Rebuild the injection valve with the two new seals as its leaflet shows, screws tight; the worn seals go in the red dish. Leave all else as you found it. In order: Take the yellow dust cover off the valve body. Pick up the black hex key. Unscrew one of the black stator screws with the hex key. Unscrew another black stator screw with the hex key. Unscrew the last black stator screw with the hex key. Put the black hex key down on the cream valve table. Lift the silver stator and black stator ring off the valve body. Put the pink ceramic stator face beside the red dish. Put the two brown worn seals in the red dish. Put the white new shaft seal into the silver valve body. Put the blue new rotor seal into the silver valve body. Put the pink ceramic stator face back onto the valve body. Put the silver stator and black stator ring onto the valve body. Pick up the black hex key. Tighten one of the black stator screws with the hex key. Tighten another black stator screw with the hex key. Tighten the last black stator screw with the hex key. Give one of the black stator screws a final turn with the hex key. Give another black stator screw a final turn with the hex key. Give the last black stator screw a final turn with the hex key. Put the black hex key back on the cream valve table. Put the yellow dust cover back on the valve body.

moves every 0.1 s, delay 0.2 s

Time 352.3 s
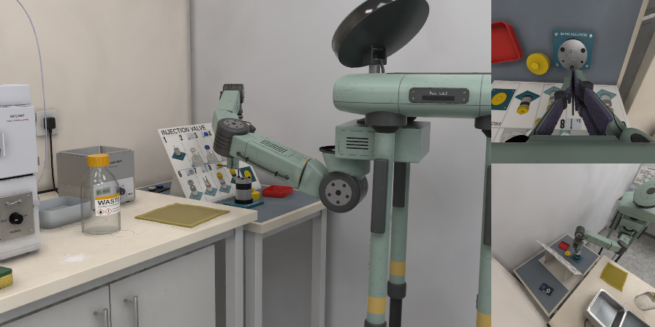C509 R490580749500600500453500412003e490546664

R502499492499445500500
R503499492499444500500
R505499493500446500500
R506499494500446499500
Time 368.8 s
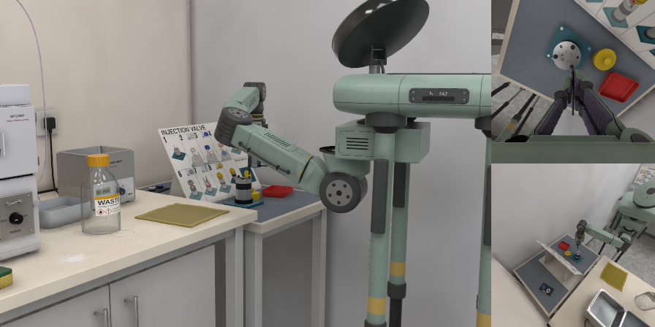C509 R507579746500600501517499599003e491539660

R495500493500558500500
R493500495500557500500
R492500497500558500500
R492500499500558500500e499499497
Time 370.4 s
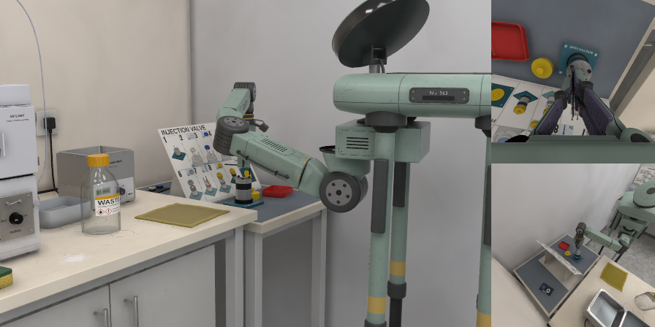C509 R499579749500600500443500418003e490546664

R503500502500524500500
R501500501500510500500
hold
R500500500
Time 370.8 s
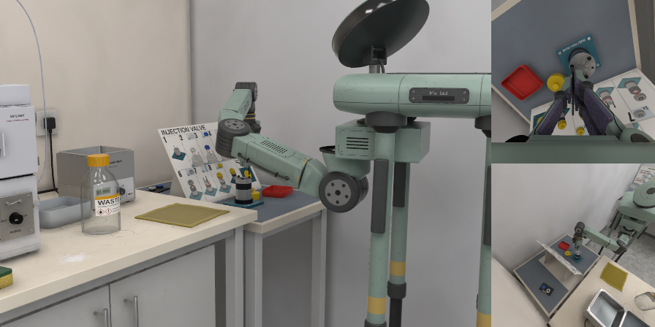C509 R500579750500600500411500455003e491547666

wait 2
R500501500
R500502499
R500504499
R500504500
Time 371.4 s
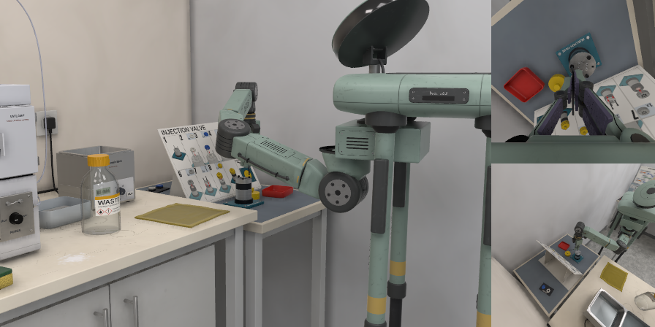C509 R501579750500600500410500457003e491547666

R500503500
hold
hold
hold
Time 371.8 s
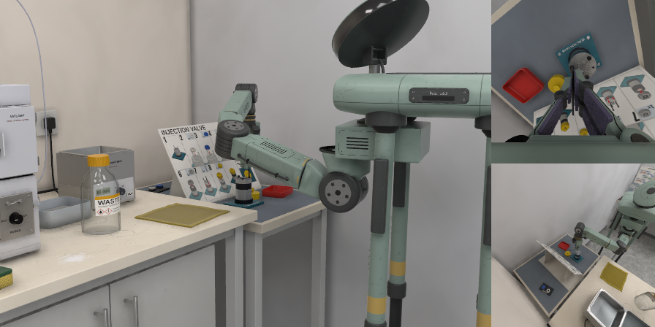C509 R501580750500600500410500457003e490548665

R498500497500478500500
R495499495500455500500
R495499493500445500500
R497499492500445500500
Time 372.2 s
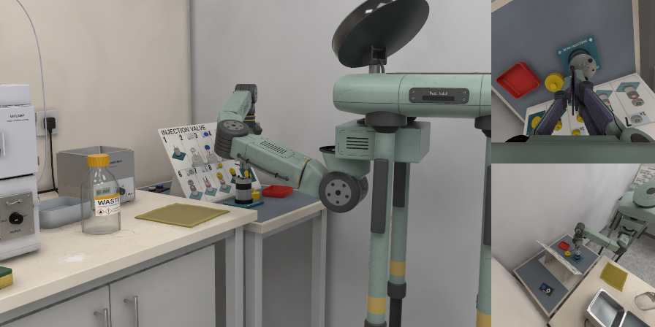C509 R500580750500600500421500438003e490548665

R499499491500444500500
R500499491499445499500
R502499492499445499500
R504499493500445500500
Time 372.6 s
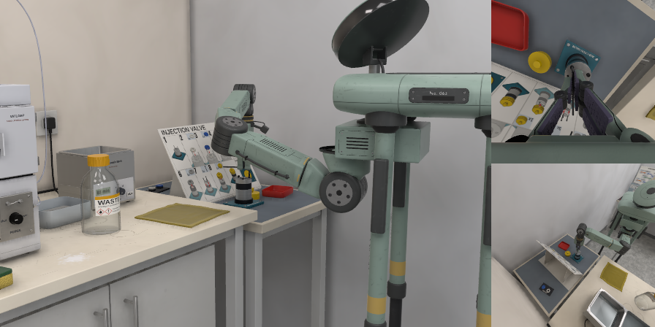C509 R499580746500600501492501400003e489545660

R506499493500445500500
R507499494500445499500
R507499496500445499500
R508499498500446499500
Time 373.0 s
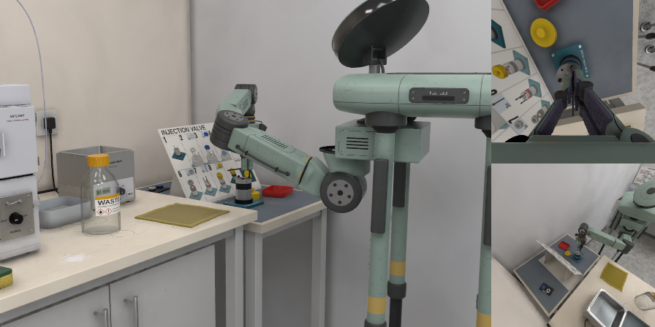C509 R500580743499600500568501426003e488540656

R509499500500445500500e502497500
R509499501500445500500e501499502
R508500503500445499500e501501503
R508500504501444499500e501501504
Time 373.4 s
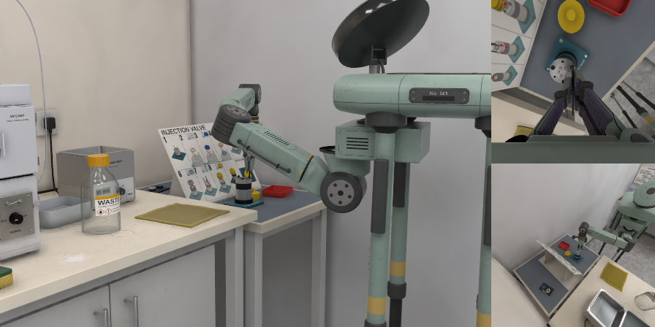C509 R504580742499600499600501498003e490536655

R506500506501445500500e503497504
R505500507500445500500e502501506
R504500508500444500500e503501507
R502500508501445500500e504498506
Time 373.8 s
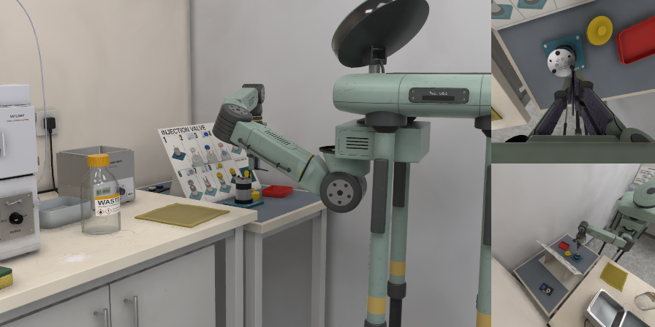C509 R507580744500600500569500572003e491536656

R500500508501446500500e502503507
R499500508500446500500e503501507
R497500508500444500500e505497506
R496500507501444500500e502501506
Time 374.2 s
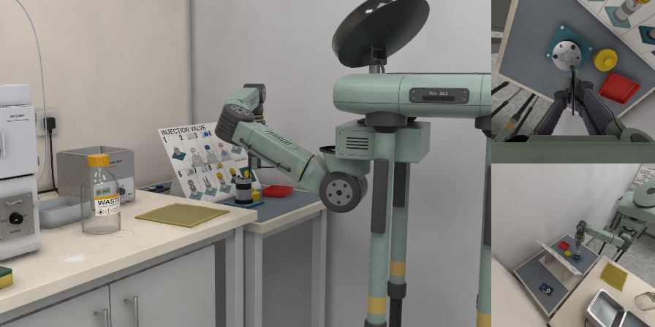C509 R507580747500600500495500600003e492536660

R494500506501445501500e502501504
R494499505500449500500
R496497503500469500500
R499495500501495501500
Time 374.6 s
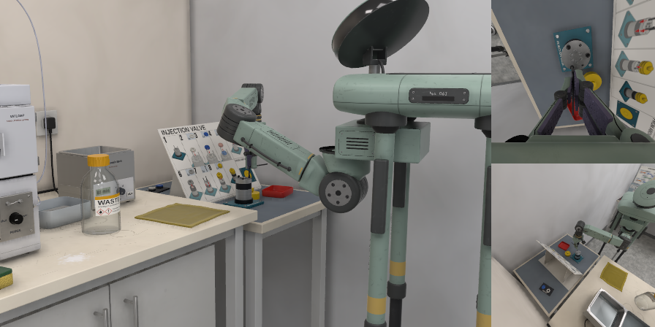C509 R505580751500600500418500557003e494535662

R503495498501524501500
R506498496500547500500
R506501494499556500500
R505501493499557500500
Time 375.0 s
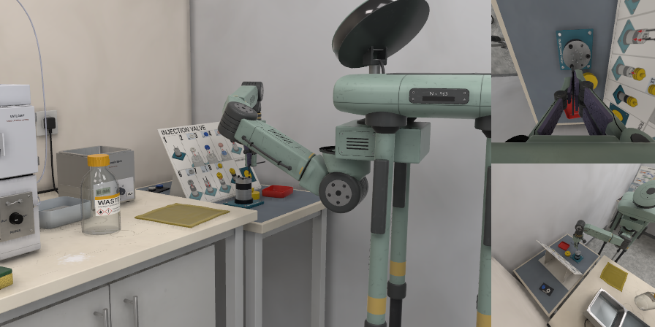C509 R506578750500600501429499571003e494535662

R503500492499558500500
R501500491500558500500
R499500491500558500500
R498500491500558500500
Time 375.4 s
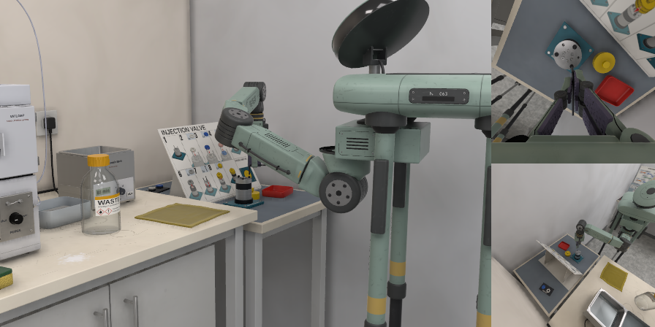C509 R507578747500600500518500598003e491540661

R496500493499558500500
R494500494499557500500
R493500495500558500500
R492500496500559500500e497501495
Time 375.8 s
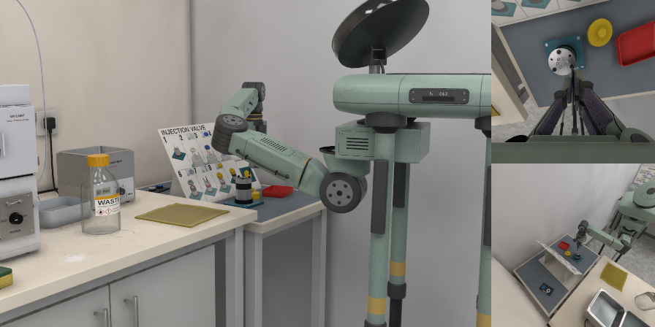C509 R506578743500600500586500551003e488544659

R491500498500558500500e499496496
R491500500500559500500
R492500502500559500500e500502501
R492500504500559500500e502497502
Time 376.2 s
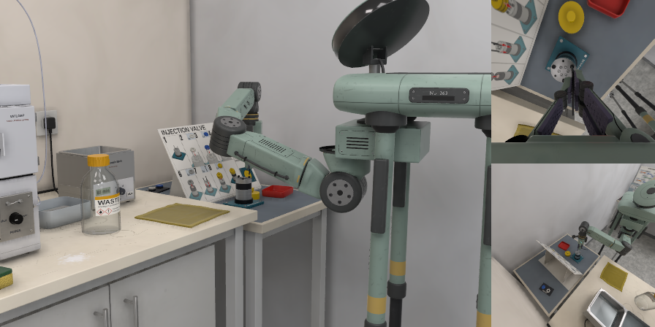C509 R502578742500600500595500468003e487545658

R494500506500559500500e502500504
R495500507500559500500
R496501508500558500500e503501505
R497500508500558500500e505496506
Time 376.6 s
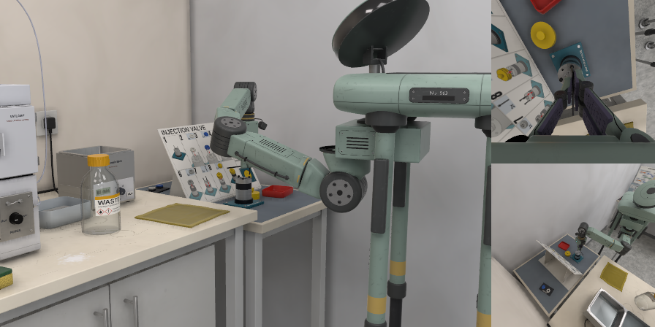C509 R500578744500600500546500411003e488545659

R500499509500559501500e505499508
R502500509501558500500
R503500508500559500500e503502507
R504500506500555500500e504495505
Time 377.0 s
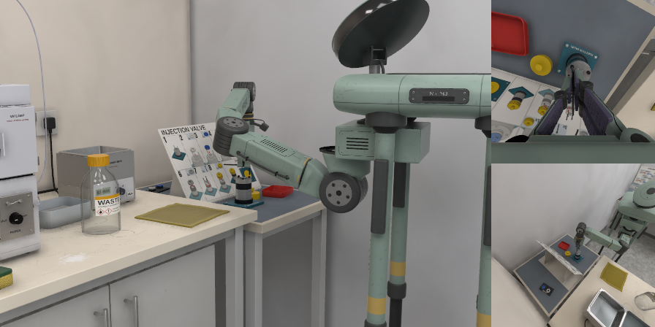C509 R499578748500600500452500412003e490546663

R505500504500540500500e504494504
R503500502500523500500e502499503
R501500501500510500500
R500500501501503500500
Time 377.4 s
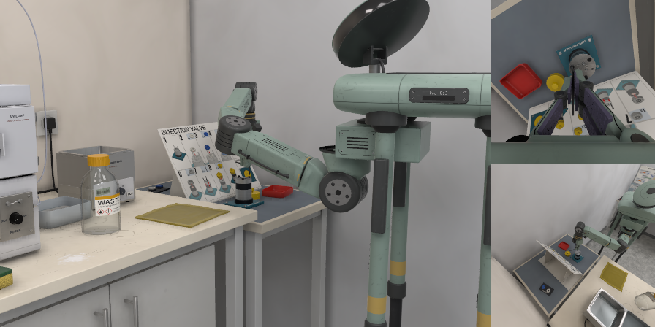C509 R501578750500600500411500455003e491545665

hold
R500500500500500500500
hold
R500501500
R499502500
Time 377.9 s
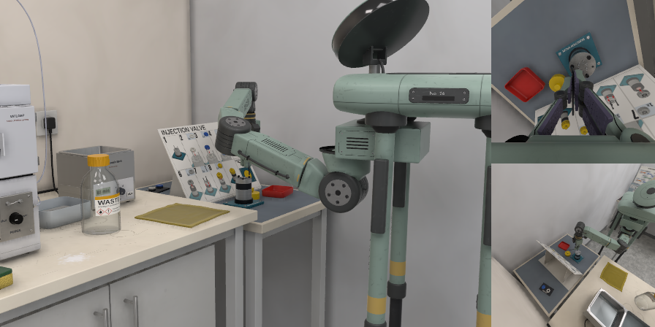C509 R501578750500600500409500458003e491545665

R499504500
R500504500
R500503500
hold
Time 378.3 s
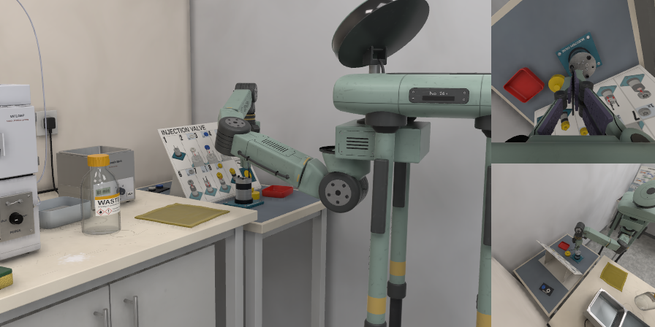C509 R500580750500600500409500458003e491546665

hold
R500500500
R500500499500496500500
R498499497500477500500
R496499495500457500500
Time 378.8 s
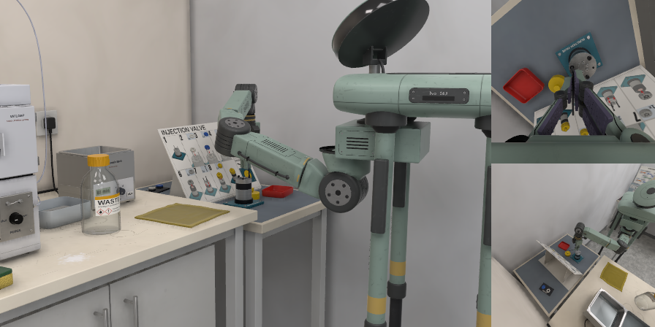C509 R501580750500600500409500458003e490546665

R496499493500447500500
R497499492499445500500
R499499492499445500500
R500499491500446500500
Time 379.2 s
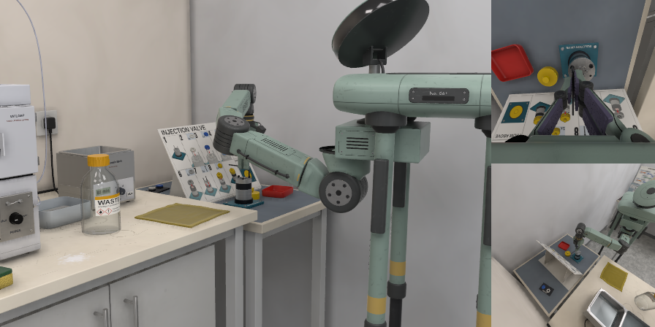C509 R499580749500600501444501417003e490544662

R502499491500445499500
R504499492500445499500
R506499494499444500500
R507499495499445500500
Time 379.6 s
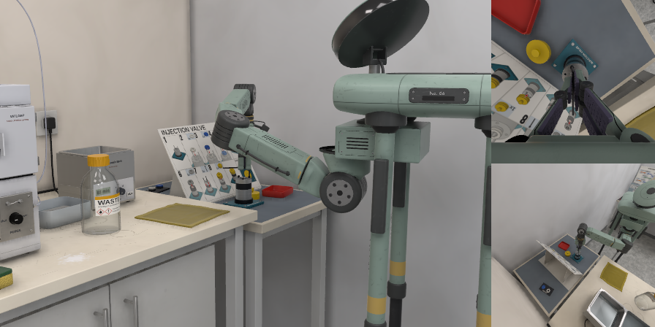C509 R499580745500600501522501402003e489540657

R507499496500445499500e500497496
R508499497501444499500e499499497
R509499499501444499500e498503500
R509499501500444500500e501500502
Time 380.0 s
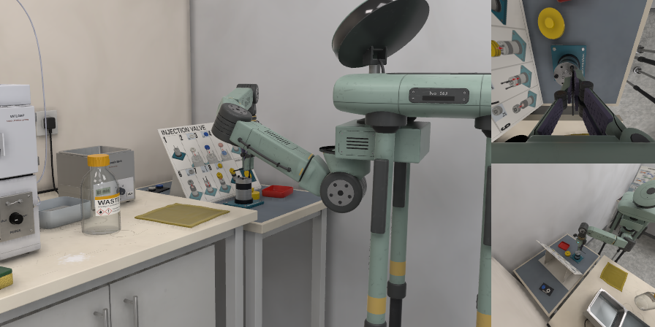C509 R501580742499600499586500449003e490536655

R508500503500444500500e501501504
R507500504501445500500e501501504
R506500506501445499500e502499504
R505500507501445499500e502502506
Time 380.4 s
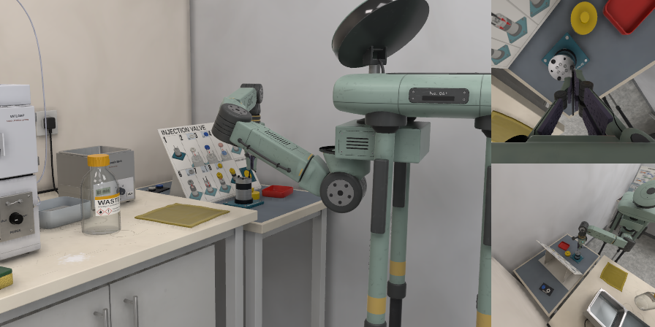C509 R505580743499600499592501539003e490536656

R504500508500444500500e504499507
R502500508500445500500e503501507
R500500509501444500500e502502507
R499500508501446500500e504498505
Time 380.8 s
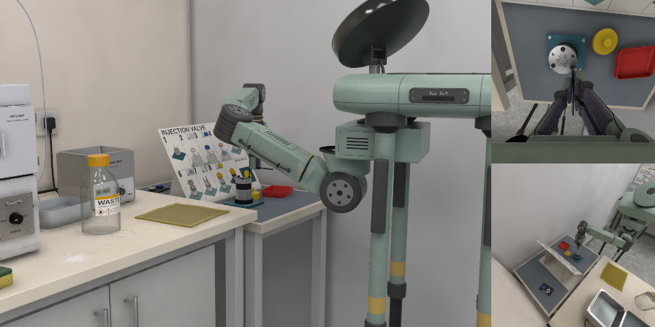C509 R507580745500600500544500590003e492536658

R497500508501445500500e504498507
R496500507500445501500e502502506
R494500506500444500500
R493499505501448500500
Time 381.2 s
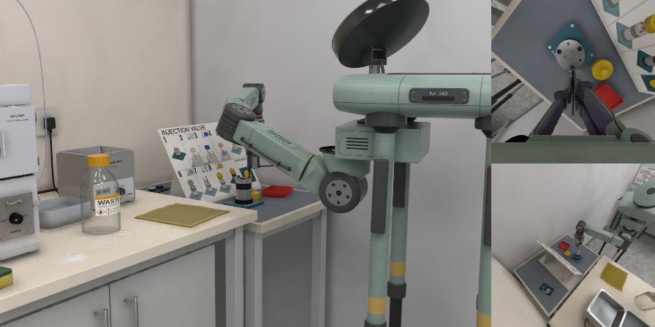C509 R507580749500600500455500589003e493536662

R496497502501470500500
R499495500500495501500
R503496498500524501500
R506498496500546500500
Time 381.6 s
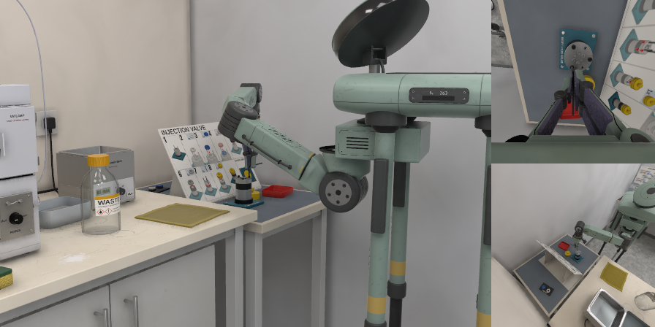C509 R505579751500600501414500550003e494534662

R506500494499556500500
R505500493499557500500
R503501492500558500500
R501500491500559500500
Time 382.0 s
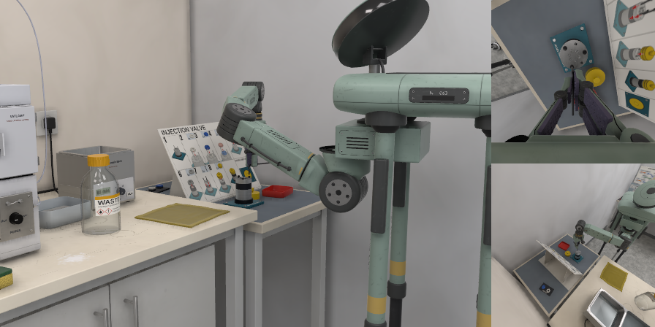C509 R506578749500600500454500589003e493536662

R499500492500557500500
R498500492499558500500
R496500492499559500500
R495500493500558500500
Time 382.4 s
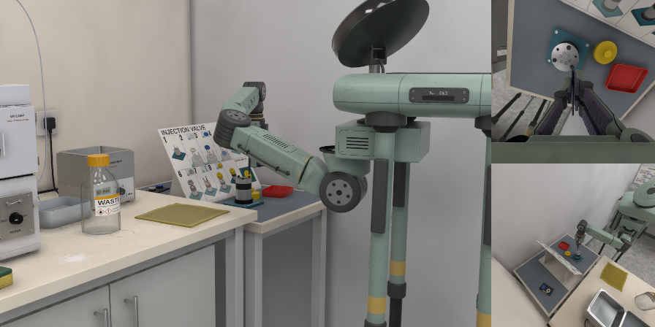C509 R507578746500600500537500593003e490540660

R493500495500558500500
R492500496500558500500e497505498
R492500498500559500500e499498496
R491500500500558500500e499501498
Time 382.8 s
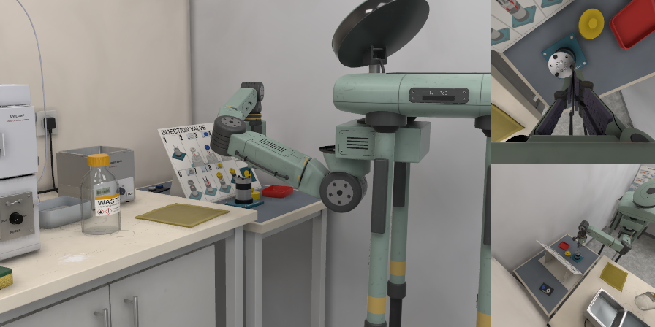C509 R505578743500600500595500532003e488545659

R491500502500558500500e499505502
R492501504500558500500e502498502
R494500506500558500500e503497504
R495499507500559500500
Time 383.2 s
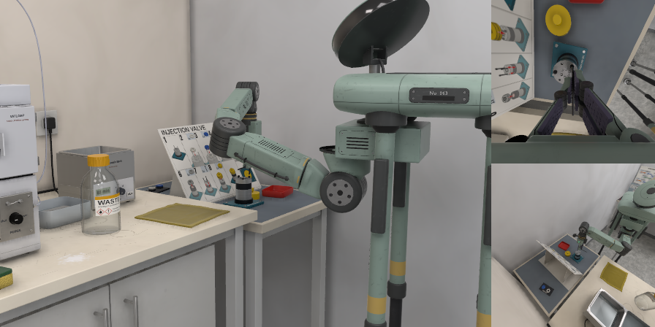C509 R501578742500600500585500448003e487546658

R496500508500558500500e503502507
R498501508500557500500e504497504
R500499508501558501500e504498507
R502500508501558501500e502505509
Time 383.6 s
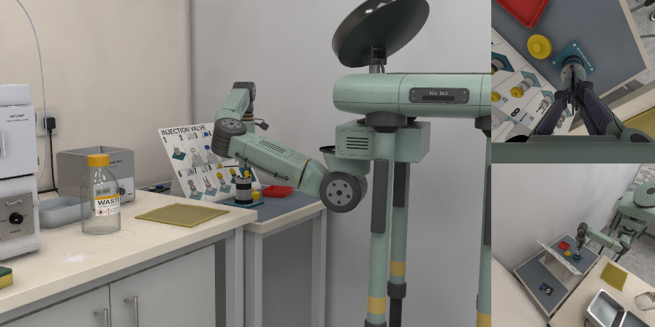C509 R499578746500600500505500400003e489545661

R503500508500559500500e503505510
R504500507499556500500e505496505
R504500505500541500500e505492503
R503500502500523500500
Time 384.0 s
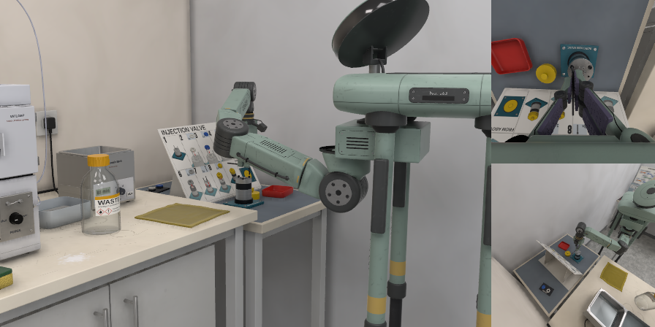C509 R499578749500600500435500424003e490547664

R501500501500510500500
hold
hold
R500501500
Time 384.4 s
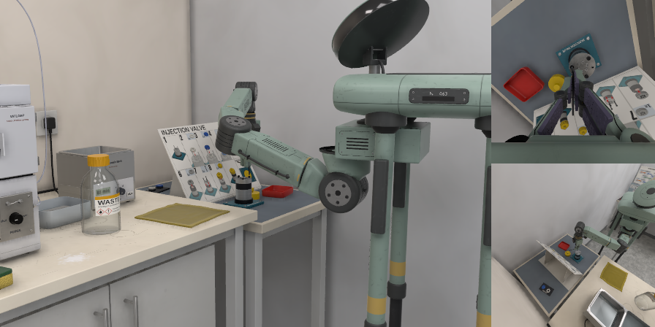C509 R501578750500600500410500457003e491545665

R500502501
R499504501
R500505500
hold
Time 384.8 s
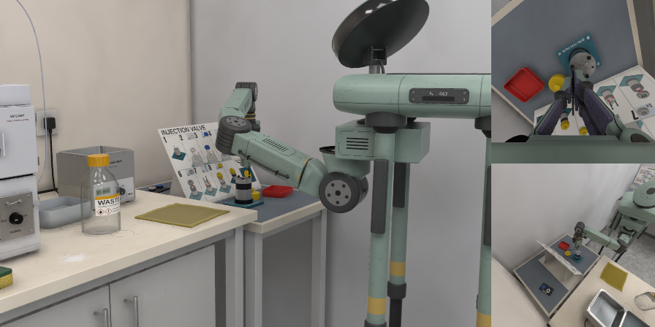C509 R501579751500600500410500457003e491545665

hold
hold
hold
R497500497500478500500
R495499495500455500500
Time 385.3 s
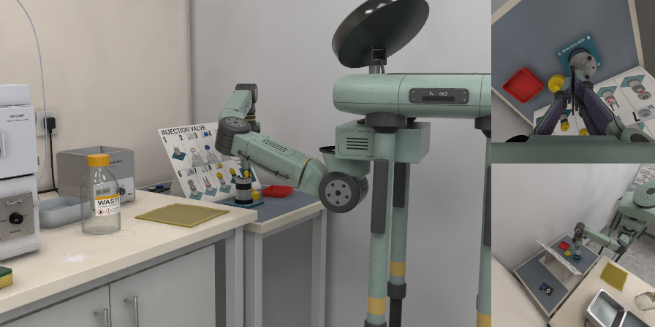C509 R501580750500600500410500457003e491545665

R495499493500446500500
R497499492500445500500
R499499491500446500500
R500499491500446500500
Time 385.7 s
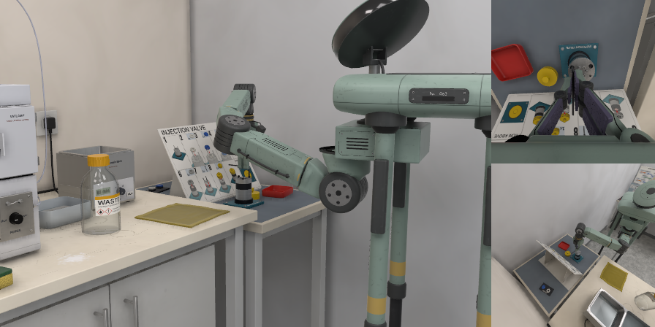C509 R499580748500600500453500412003e490543661

R502499492499444500500
R504499492499444499500
R506499493500445499500
R507499495500446500500e501493494
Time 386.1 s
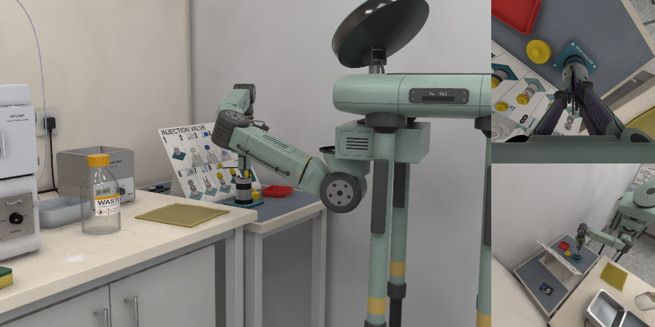C509 R499580745500600500522500402003e489539657

R508499496500444500500e500497497
R508499498500444499500e500498499
R508499500500445499500e499502501
R509499501500445499500e501499501
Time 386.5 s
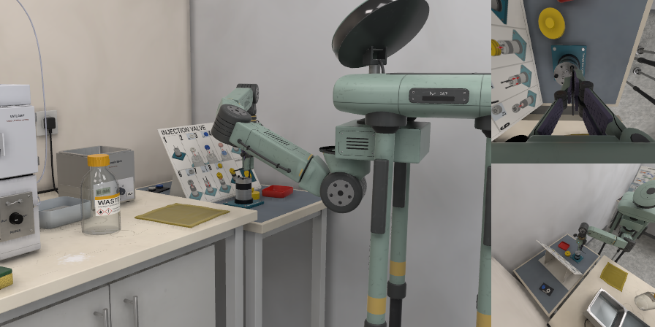C509 R501580742499600500587501450003e490536655

R508500503501446500500e501501503
R508500504501445500500e502500503
R506500506501445500500e501502505
R505500507501445500500e502502507
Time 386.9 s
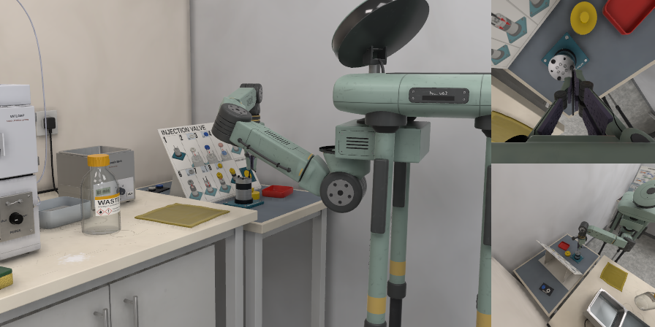C509 R505580743500600499596500529003e490536655

R504500508501444500500e504497506
R502500508501446500500e503501507
R500500509500446500500e503502507
R498500509500444500500e505497506
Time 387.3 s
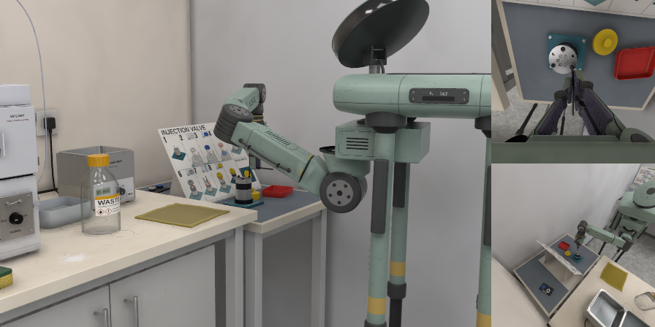C509 R507580746500600500535500594003e492536659

R497500508501445500500e502501506
R495500507501445500500e501502505
R494500506501444500500e503497503
R494499505500448501500
